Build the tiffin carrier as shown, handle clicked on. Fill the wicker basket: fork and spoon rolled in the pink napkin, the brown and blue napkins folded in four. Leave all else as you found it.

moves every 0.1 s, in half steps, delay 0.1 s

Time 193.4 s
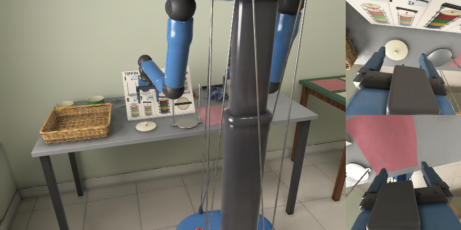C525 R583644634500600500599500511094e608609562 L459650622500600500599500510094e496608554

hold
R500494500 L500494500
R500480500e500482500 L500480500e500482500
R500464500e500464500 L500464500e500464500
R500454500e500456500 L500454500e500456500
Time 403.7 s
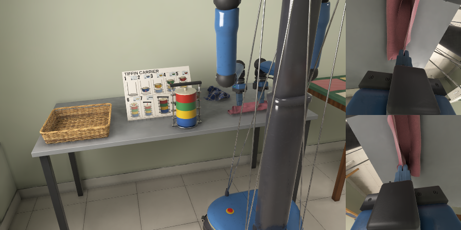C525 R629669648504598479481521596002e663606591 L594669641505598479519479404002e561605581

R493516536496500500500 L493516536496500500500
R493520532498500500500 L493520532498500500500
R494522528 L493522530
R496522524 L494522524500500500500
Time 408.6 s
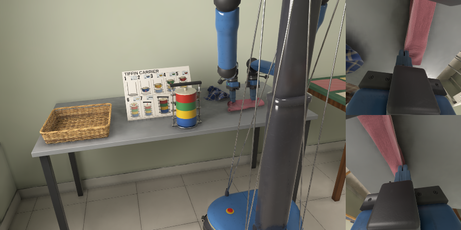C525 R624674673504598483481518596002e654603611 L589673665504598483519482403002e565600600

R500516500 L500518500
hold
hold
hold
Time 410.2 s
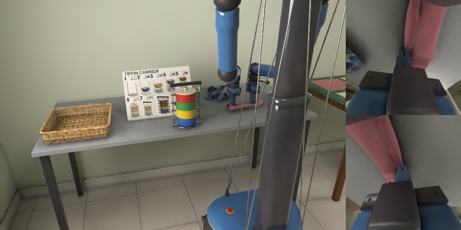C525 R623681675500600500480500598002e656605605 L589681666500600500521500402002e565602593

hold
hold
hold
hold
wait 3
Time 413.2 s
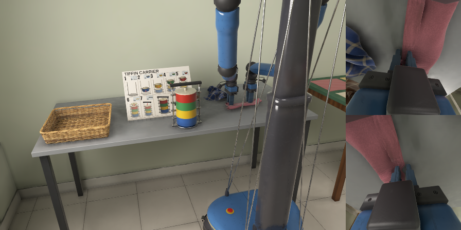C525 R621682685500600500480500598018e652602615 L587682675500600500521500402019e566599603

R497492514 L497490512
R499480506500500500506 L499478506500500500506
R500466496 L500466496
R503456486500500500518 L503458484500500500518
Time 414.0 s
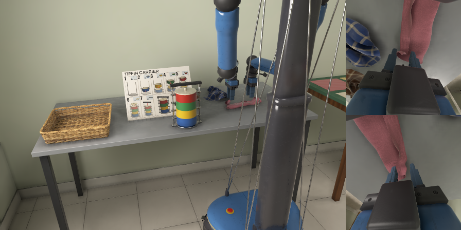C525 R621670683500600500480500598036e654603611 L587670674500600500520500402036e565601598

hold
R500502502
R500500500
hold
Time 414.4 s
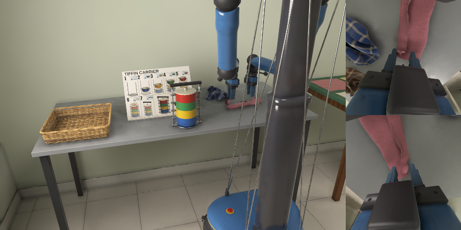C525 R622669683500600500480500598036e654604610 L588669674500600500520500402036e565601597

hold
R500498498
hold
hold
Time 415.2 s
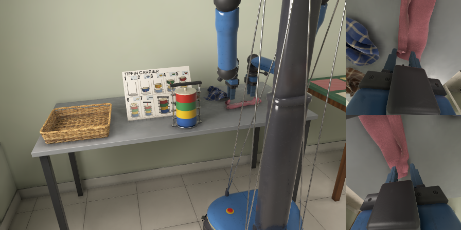C525 R622669682500600500480500598036e655604609 L588669674500600500520500402036e565601597

R557470495 L514500495500496500500
R565466494500502500500 L525500494500494500500
R569462490 L533502491500494500500
R568458478 L537502489500494500500
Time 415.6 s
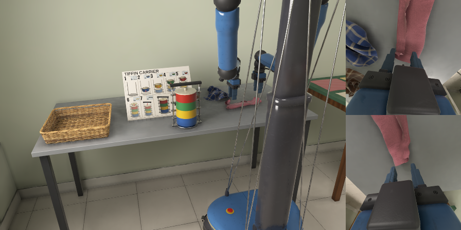C525 R634662681500600500480500598040e658605605 L591669673500600500522500402044e566601597

R561456463 L535502489500494500500
R553454448 L535500489500494500500
R544456438 L535500491500492500500
R536460437 L537500491500492500500
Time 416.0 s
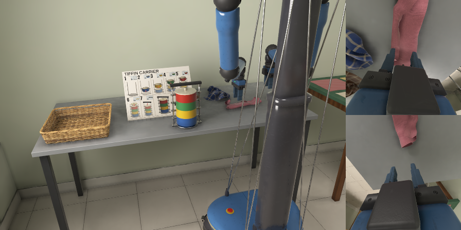C525 R648653674500600500480500598040e662606596 L599670670500600500527500404044e568601597

R531464446 L535502491500494500500
R524474460 L525502492500496500500
R516484473 L516500495
R507492487
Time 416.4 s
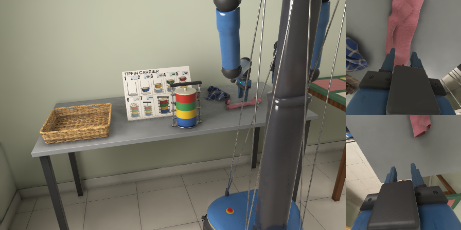C525 R655645662500600500480500598040e663606585 L606670668500600500531500405044e571600598

L502500500
hold
hold
R500498500
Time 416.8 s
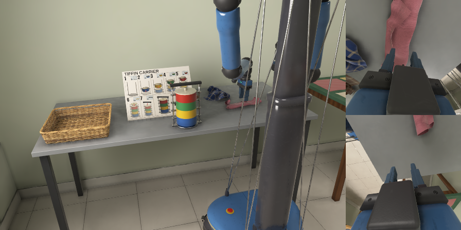C525 R656644660500600500480500598040e663605584 L607670668500600500531500405044e571600598

hold
L500504500500500500508
L498510500
L498518500
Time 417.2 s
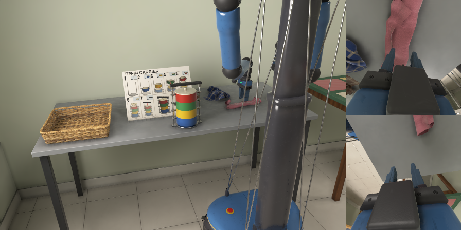C525 R656644660500600500480500598040e663605584 L607671668500600500531500405044e571600598

L500526500500498500500
L500530500
L500528498
L500522500
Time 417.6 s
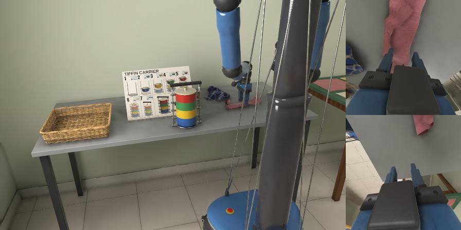C525 R656644661500600500480500598040e663605584 L607677668500600500532500405052e572600599

L500516500
L500510500
L500512498
L500514498
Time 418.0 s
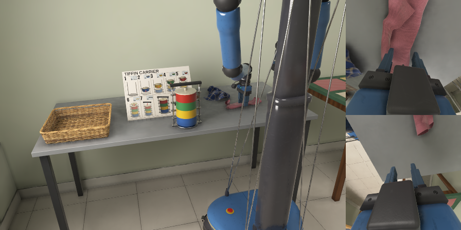C525 R656644660500600500480500598040e663605584 L607679669500600501532501405053e572599600

L498514496
hold
hold
hold
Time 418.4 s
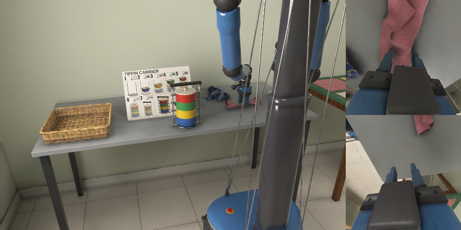C525 R656644661500600500480500598040e663605584 L607681669500600501532501405052e572599600

hold
hold
hold
L500502500498500500492
L498502500
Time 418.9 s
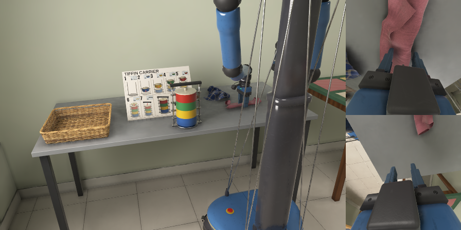C525 R656644660500600500480500598040e663605584 L607681669500600501532501405053e572599600

L498500502500500500484
L498500504
L497500506498500500490
L495500510498500500492
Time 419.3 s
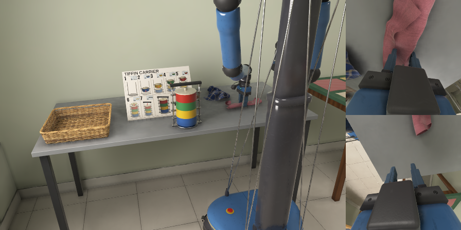C525 R656644660500600500480500598040e663605584 L606681669500600501532501405032e572599600

L495502510500500500490
L497500508
L497500506500500500490
L499500506500500500490
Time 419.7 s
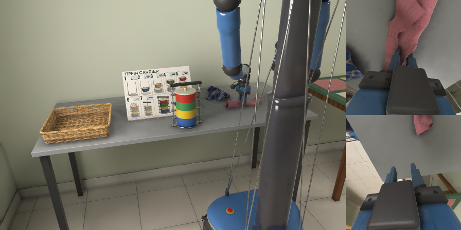C525 R656644660500600500480500598040e663605584 L606681671500600500532500405017e572598602

L498504502500500500496
L498504502
hold
L500504500498500500494
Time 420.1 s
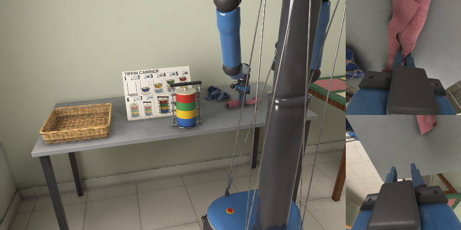C525 R656644660500600500480500598040e663605584 L605680672500600501532501405013e573598603

L500504500498500500494
L498508498498500500495
L498506496500500500495
R500500500 L498506496500500500495
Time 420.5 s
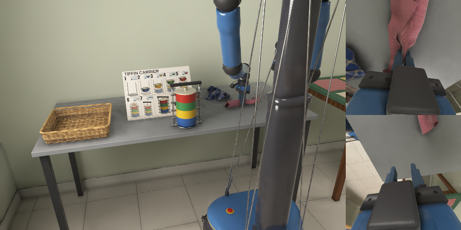C525 R656644660500600500480500598040e663605584 L605680672500600500532500405011e573598603

hold
hold
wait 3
L500502496498500500500
L500494496
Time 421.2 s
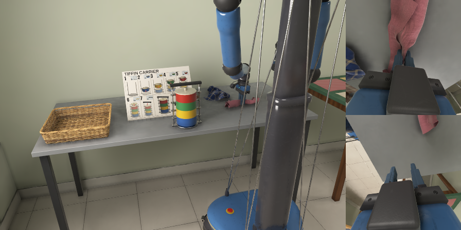C525 R656644660500600500480500598040e663605584 L605680672500600501532501405011e573598603

L500486498
L500478500
L500472500
L500466500
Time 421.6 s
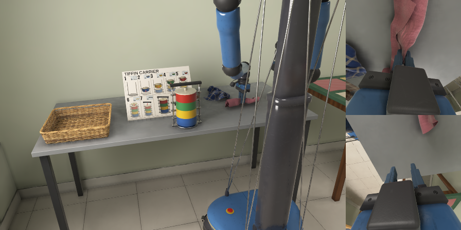C525 R656644661500600500480500598040e663606584 L605677672500600500532500405011e572598602

L500462498
L501462494
L503462490
L503462488
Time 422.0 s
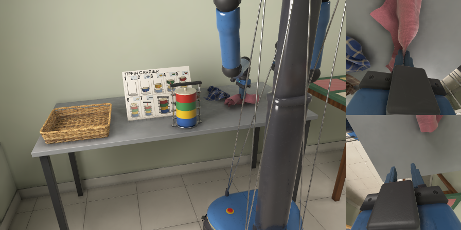C525 R656644660500600500480500598040e663605584 L605669671500600500532500405007e571599600

L503464488
L503468488
L501474488
L501482490
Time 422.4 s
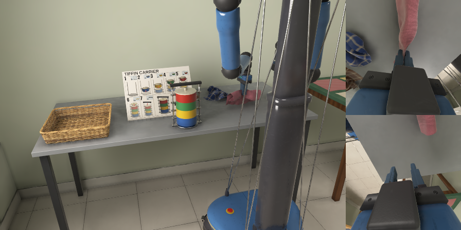C525 R656644660500600500480500598040e663605584 L606661669500600500532500405007e570600597

L502490496
hold
L500498500
hold
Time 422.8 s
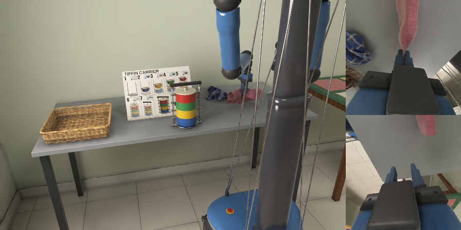C525 R656644660500600500480500598040e663605584 L606660668500600500532500405007e570601596

hold
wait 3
R494500497499500506520 L497498492
R488500497499500512500 L491496483500502500500
R482498496496500518500 L486494473500504500500
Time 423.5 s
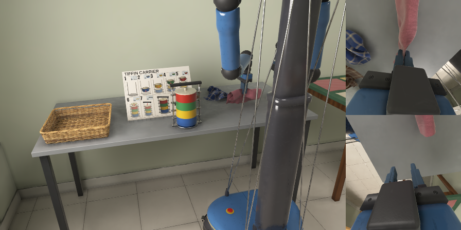C525 R655644660497600500480500598040e663605584 L606659667500600500532500405007e570601596

R478498494496500524500 L483492466
R477498492496500528500 L479492462498504500500
R473498492494500528500 L479492460
R472496494493500530500 L480492458500504502500
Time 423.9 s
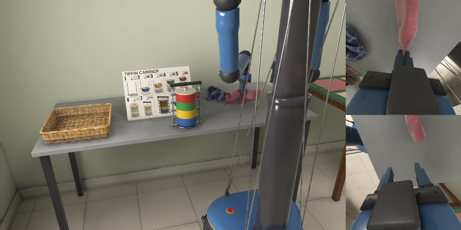C525 R650643659479598496480499598060e662605584 L602658659500600499529499404007e567603589

R472496494493500530500 L478492458500504502500
R472496494493500530500 L477490460500504500500
R473496492493500530500 L478490458500504500500
R475496492496500528500 L480492458500504500500
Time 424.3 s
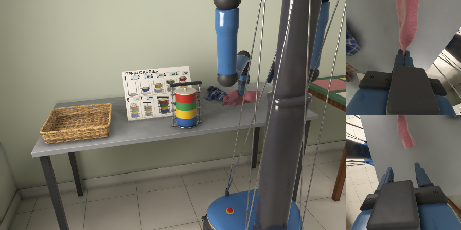C525 R644643658458590492481500598060e662606585 L597656650500600500526500404007e562605580

R474496494496500528500 L479492460500504500500
R474494494493500530500 L479490460500504500500
R474494494493500530500 L478490458500504500500
R474494494495500530500 L478492458500504500500
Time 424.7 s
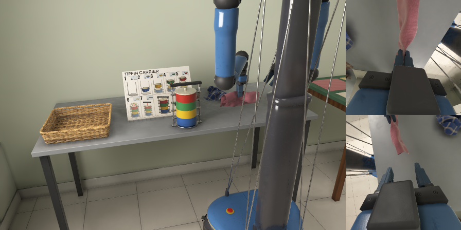C525 R638642656439579488481500598060e661606585 L592654641500600500523500403007e558606571

R474494494495500530500 L479492460498504500500
R478494494494500526500 L481492464
R482496494496500522500 L483494468500504502500
R486496497496500518500 L488496475
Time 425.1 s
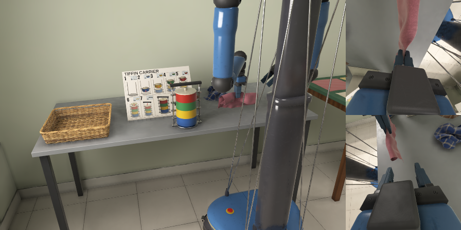C525 R633641655425564485480500598060e661606586 L588653633500600499521499402007e554606563

R490496497497500512500 L493496483
R494498499 L497496492
R498500500 L498498498
hold
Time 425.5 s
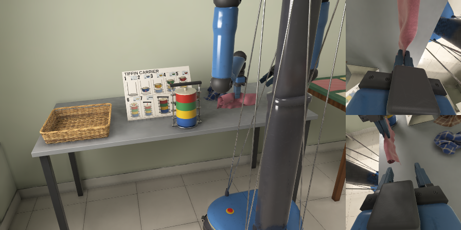C525 R631640654420558484481500598060e661606586 L586652630499600500520500402007e552605559

hold
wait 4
R509502507500500496490 L505500512
R523506514503500490500 L512500527
R534512523504500482500 L520500542500500498500
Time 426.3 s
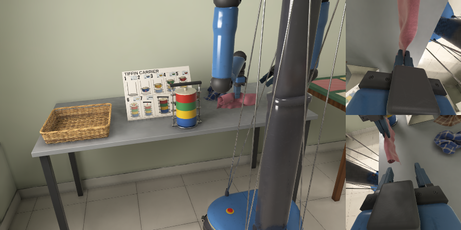C525 R632640655420558484481500598060e661606586 L586652630499600500520500402007e552605560

R542514528504500476500 L525500554
R549514532504500474500 L529498563
R551516535506500472493 L530498567
R547520536506500472500 L532502567
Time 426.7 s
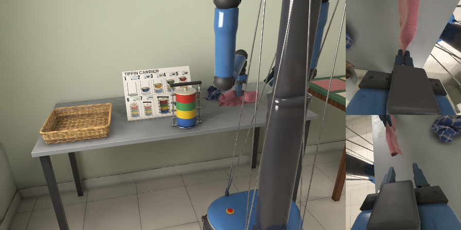C525 R641643661431571486481500598050e662606591 L592652642500600499520500402007e557606571

R539522536507500470500 L532504565
R529524533507500470500 L531508559
R519526530505500470500 L529514555
R513526529504500472500 L530516551
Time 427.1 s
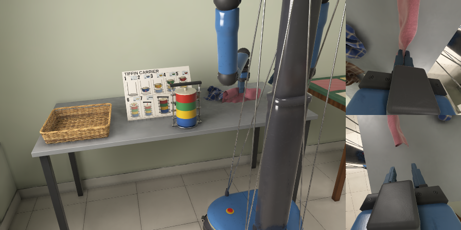C525 R650648668448585490480500598044e663606597 L599654656500600499520499402007e564604585

R509528531506500472500 L530518549502500498500
R508528527506500474500 L525526540
R506522523506500478500 L519534530
R505516516503500484500 L513538511
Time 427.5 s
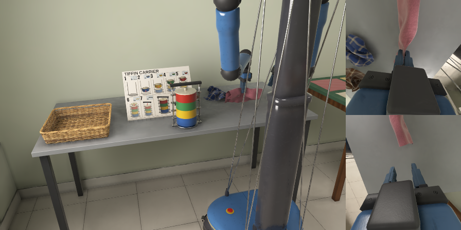C525 R652654675467594493480500598044e663606600 L605659667500600500520500402007e569601595

R503510510503500488500 L506538497
R501504506 L503536488
L503532484
R500500498 L503530484
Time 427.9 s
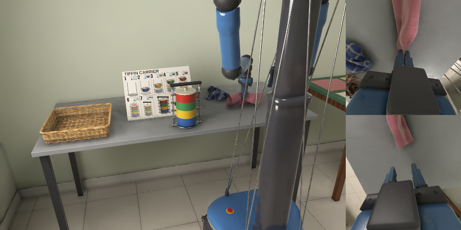C525 R653657678475597495480500598044e663605601 L607667667500600500520500402007e571601597

L503528484
L504524482
L504524480
L504520480
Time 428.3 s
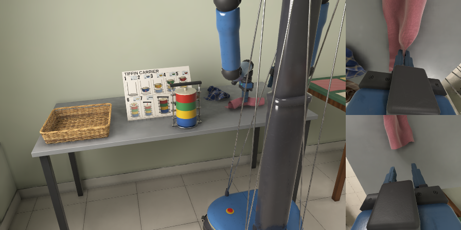C525 R653657678475597495480500598044e663605601 L608673664501600500520500402007e570601594

L504516480
L504514482
L503512484
L501508488
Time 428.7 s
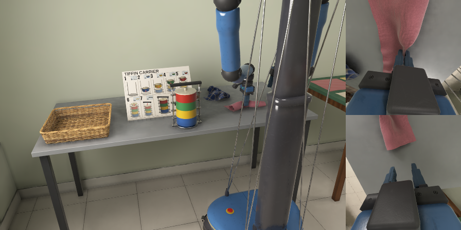C525 R653657678475597495480500598044e663605601 L609677660501600500520500402007e569602592

L501504492
L500502496
L500502498
hold
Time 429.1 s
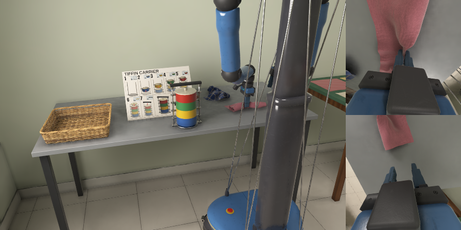C525 R653657678475597495480500598044e663605601 L609679658501600500520500402007e569603591

hold
L500502498500500500509
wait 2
L500500500
L500498500500500500512
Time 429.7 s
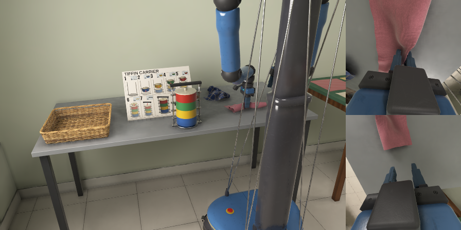C525 R653657678475597495480500598044e663605601 L609679658500600500520500402016e569603590

hold
hold
hold
L500500500500500500512
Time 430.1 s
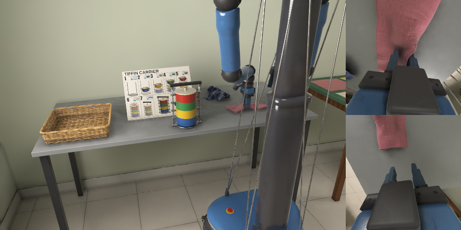C525 R653657678475597495480500598044e663605601 L609679658500600500520500402028e569603590

L500498500
L500496500
L500496500
hold
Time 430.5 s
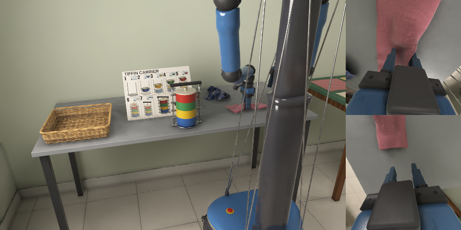C525 R653657678475597495480500598044e663605601 L609679658501600500520500402040e569603590

hold
L498490500
L496476502
L492466501
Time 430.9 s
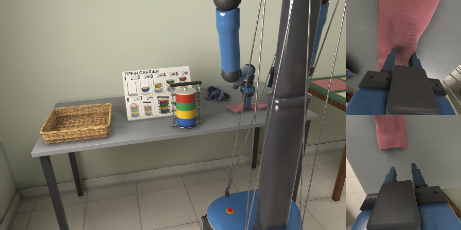C525 R653657678475597495480500598044e663605601 L609677658500600500520500402040e569603590

R498500500500498500496 L490460501498502502500
R496500500500494498500 L488466503498512502500
R492502499502486498500 L485478507500524500500
R486504497504478498500 L483488507500532500500
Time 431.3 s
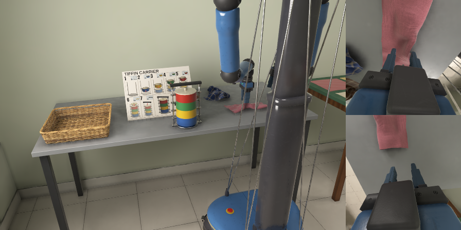C525 R653657678476597495478500598042e663605601 L607670658500600500516500401040e568603589

R482506494504472496500 L484492505500536500500
R482506494504468496500 L484494505500538500500
R480506496504464496500 L484496505500538500500
R480506496506464497500 L483498507500538500500
